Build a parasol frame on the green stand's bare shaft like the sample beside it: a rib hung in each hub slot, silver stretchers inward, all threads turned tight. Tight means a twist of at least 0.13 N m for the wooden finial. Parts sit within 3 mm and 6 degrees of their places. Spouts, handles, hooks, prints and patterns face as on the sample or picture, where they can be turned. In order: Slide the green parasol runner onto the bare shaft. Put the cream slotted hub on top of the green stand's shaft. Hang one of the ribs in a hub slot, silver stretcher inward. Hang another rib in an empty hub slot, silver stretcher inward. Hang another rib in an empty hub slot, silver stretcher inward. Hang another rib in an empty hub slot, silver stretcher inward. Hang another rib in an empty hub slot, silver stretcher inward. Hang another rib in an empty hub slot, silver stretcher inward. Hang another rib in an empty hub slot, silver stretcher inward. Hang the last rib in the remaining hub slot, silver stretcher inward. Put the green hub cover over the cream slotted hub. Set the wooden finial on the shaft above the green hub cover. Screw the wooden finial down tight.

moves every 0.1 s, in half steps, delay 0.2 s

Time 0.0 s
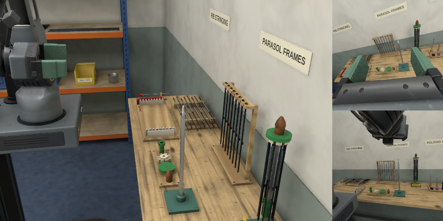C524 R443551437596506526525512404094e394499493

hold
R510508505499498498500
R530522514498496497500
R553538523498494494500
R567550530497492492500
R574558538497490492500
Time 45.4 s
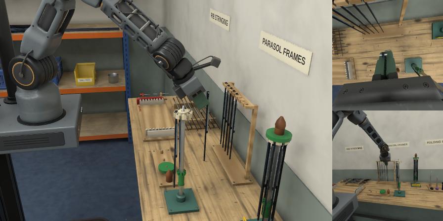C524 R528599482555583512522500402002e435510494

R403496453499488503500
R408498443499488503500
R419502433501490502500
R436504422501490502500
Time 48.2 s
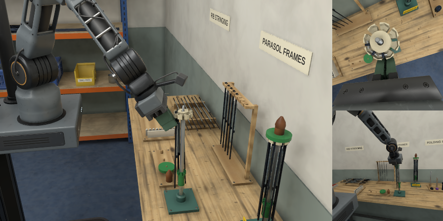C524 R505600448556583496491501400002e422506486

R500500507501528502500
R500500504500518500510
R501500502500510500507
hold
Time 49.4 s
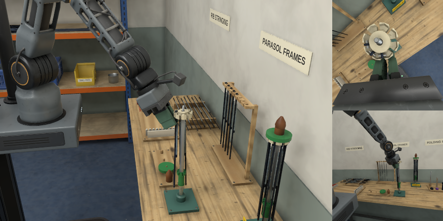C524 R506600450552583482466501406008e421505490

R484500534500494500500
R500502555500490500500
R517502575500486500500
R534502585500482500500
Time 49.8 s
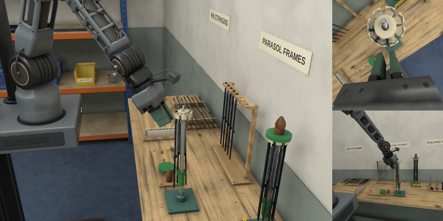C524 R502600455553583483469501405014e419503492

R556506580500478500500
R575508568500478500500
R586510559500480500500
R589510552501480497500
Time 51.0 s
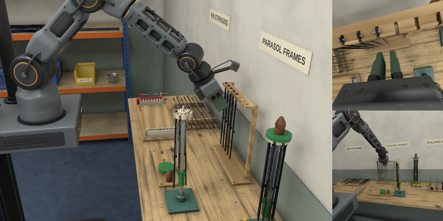C524 R549605495556583507511500401014e447519498

R517498501
hold
hold
R500500500500500500486
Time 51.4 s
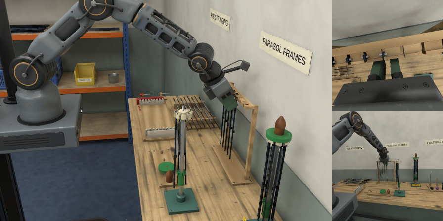C524 R555605496556583508514500401014e453525498

hold
hold
hold
hold
hold
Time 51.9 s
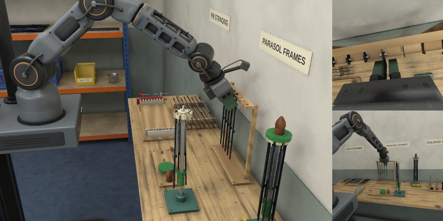C524 R555605496556583508514500401004e453525498

hold
hold
R500496500
R497494499
R487492499
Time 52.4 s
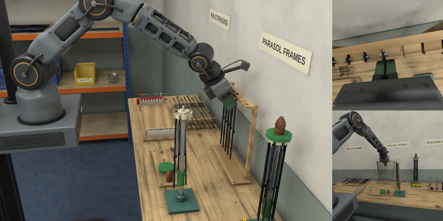C524 R555605496555583508514500401002e453525498

R475492495
R456484490500498500500
R439478487500494500500
R419480474500492500500
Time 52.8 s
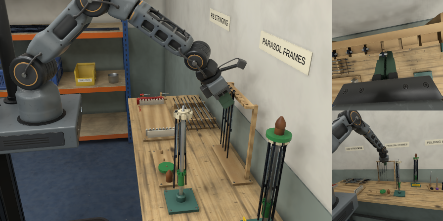C524 R551603495556583508514500401002e450522498

R407486460500490500500
R403488453501490502500
R401492450501490502500
R401494450500490500500
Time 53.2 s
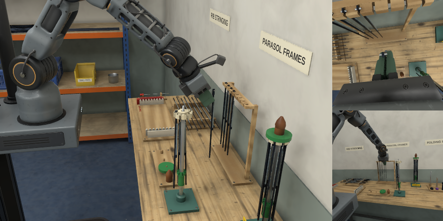C524 R533599488556582511520500402002e438512496

R401494447500490500500
R405496442501490502500
R409500437501490502500
R418502432501490502500
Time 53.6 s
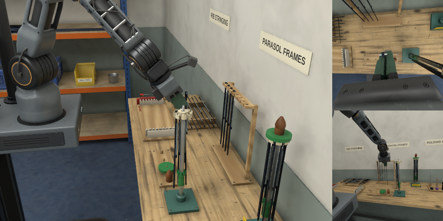C524 R511597476555582515527500404002e423505493

R434502424501488502500
R474504412498488501500
R515506405498490501500
R534508416501492502500
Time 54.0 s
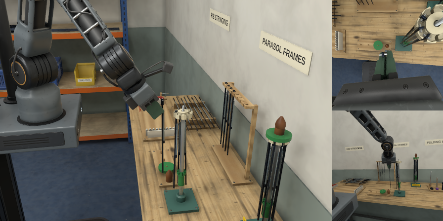C524 R495597460553582520535500406002e415503490

R535506437500494500500
R522502464
hold
hold
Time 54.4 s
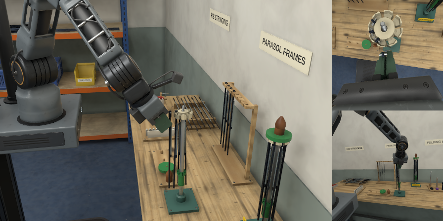C524 R502599443552583523541500409002e423509479

hold
R510500505
R517500508
R517502508
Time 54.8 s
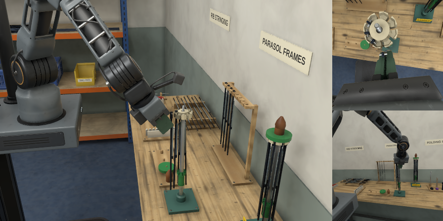C524 R503599443552582523540500408002e424509478

R513502506
R507504503
R501508502500502500500
R498506504500516500500
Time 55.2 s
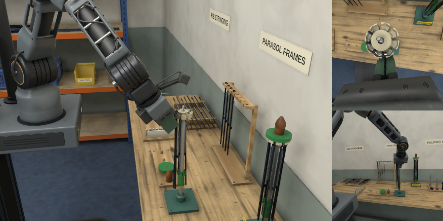C524 R506599445552582523540500408002e426510478

R497500507500528500500
R497500509500534500500
R499500510500536500500
R499500510500534500500
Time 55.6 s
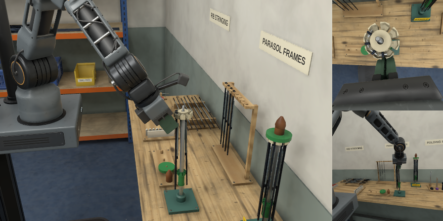C524 R506600446555582515526500404002e425509480

R499500510500534500500
R501500509500534500500
R501500509500534500500
R501500509499536503500
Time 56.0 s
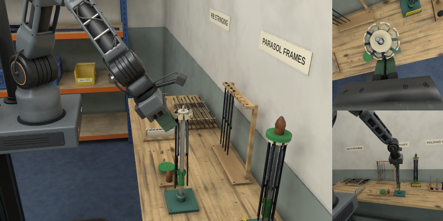C524 R505600448557582500499501400002e422506484

R501500509499534503500
R502500506500526500500
R499500503502518499510
R501500502500508500507
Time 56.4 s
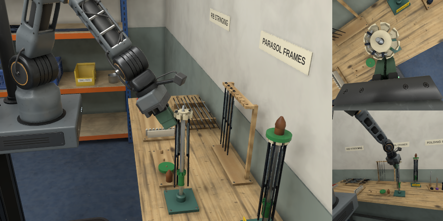C524 R506600450554583486474500403002e421505489

R501500502500502500500
R500500500
hold
hold
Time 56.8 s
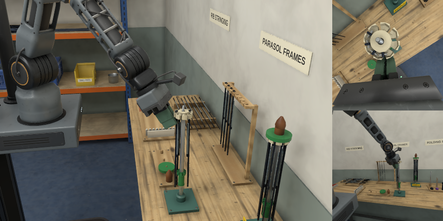C524 R506600450554583483469501405007e421505490

hold
hold
hold
R486500504
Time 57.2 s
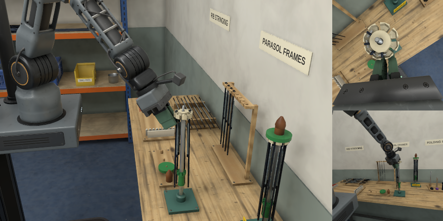C524 R506600450554583483469501405008e421505489

R475500513500500500506
R486498533500496500500
R505500556500490500500
R527504575500484500500
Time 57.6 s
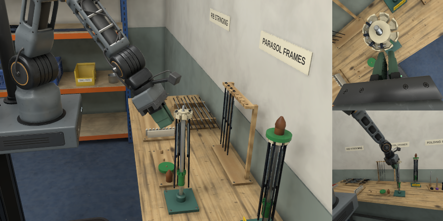C524 R503600451554583483468501405008e419504491

R544504583500482500500
R560506582500480500500
R572508575499480498500
R579510571500482500500
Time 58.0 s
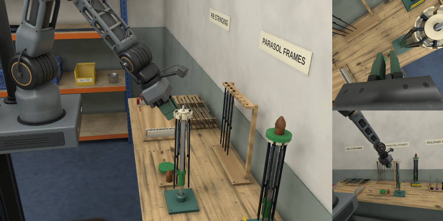C524 R509601469555583490481501402014e420504494

R582510568500482500500
R584508567500482500500
R584508567502482499500
R583508566501480497500
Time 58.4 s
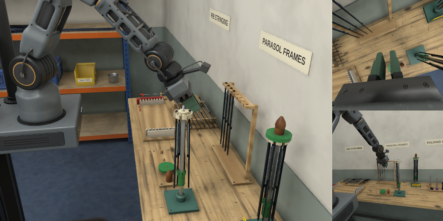C524 R527603485556583497495500400014e431508497

R581508562499480498500
R575506547500484500500
R566504529502488499500
R552500514501492497500
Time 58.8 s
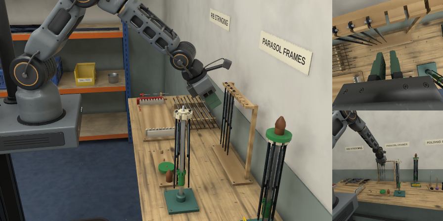C524 R544605499556582505509500400014e444516500

R535498506
R517498501
hold
hold
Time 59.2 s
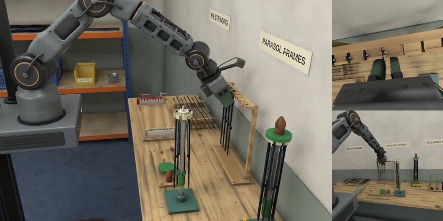C524 R554605502557582508514500401014e451523501

R500500500500500500486
hold
hold
hold
hold
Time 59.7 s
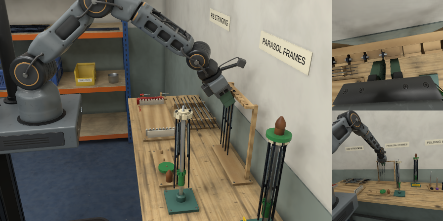C524 R554605502557582508514500401013e452523501

hold
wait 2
R500498500
R497494499
R487492499
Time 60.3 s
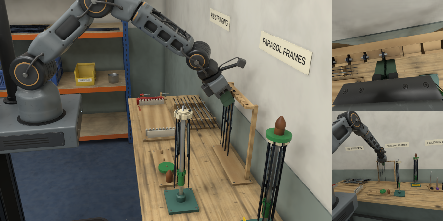C524 R554605502557582508514500401002e452523501

R473492496
R459484491500498500500
R441478483500494500500
R425480465501492502500
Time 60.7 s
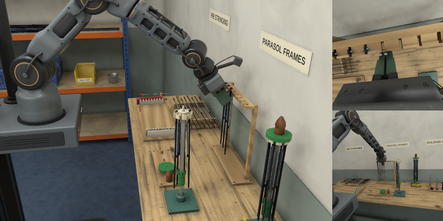C524 R551604502557582508514500401002e449521501

R416486447501490502500
R412492438500488500500
R413496435500488500500
R414496434501490502500
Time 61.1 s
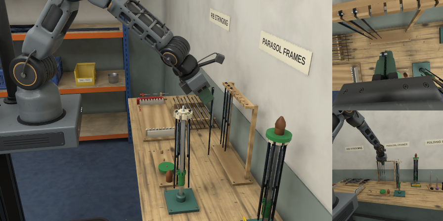C524 R533599492556582512520500402002e438512498

R413496432501490502500
R412496433501488502500
R413496432500488500500
R419498426500490500500
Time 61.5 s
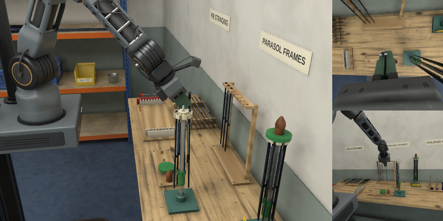C524 R514598477555582516528500404002e425506493

R432498420501490502500
R466502410499488503500
R499506403498488501500
R519506412500490500500
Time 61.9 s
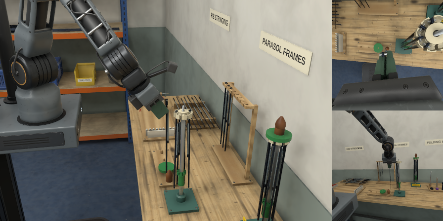C524 R499597463554582520535500406002e417504489

R525504432500492500500
R517502463
hold
R500500500
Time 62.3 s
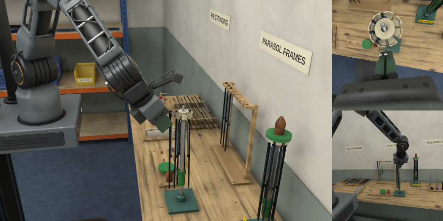C524 R502598443552582525543500410002e424509478

hold
R503500501
R509500503
R517500508
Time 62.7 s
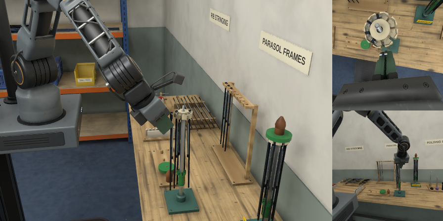C524 R503599443552582524543500410002e424510477

R517500508
R513500506
R507504503
R503508501500502500500
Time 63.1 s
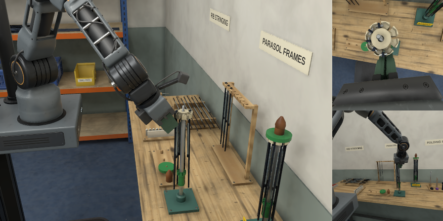C524 R506599444552582524543500410002e426510477

R498506504500516500500
R497504509500530500500
R498500511500534500500
R498500508500534500500
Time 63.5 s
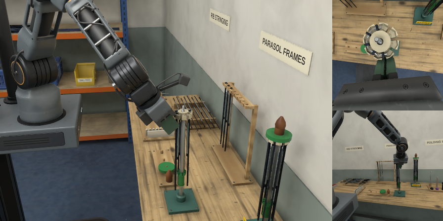C524 R506600445554582520535500406002e426510478

R498500508500534500500
R498500511500536500500
R499500510500536500500
R501500509500536500500
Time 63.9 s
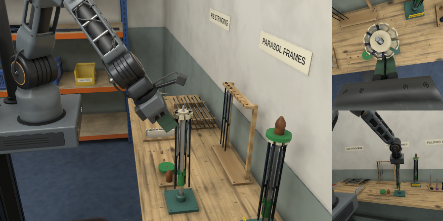C524 R505600447557582505509500400002e423507483

R501500509499534503500
R501500509499532503500
R502500506500526500500
R500500504500518500510
